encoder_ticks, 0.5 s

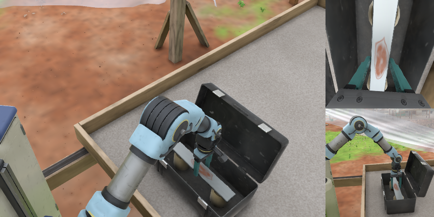R joints 36 46 2 96 -3 39 -77, 627 -450 909, -1 0 -100, -70 71 1, 51. Torso joints 737. Camera -135 -355 2027, 69 6 -72, 10 -99 2
2453,2571,2070,3140,2019,2488,1171,51,737

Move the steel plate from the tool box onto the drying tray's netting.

2456,2551,2072,3137,2018,2512,1170,40,737
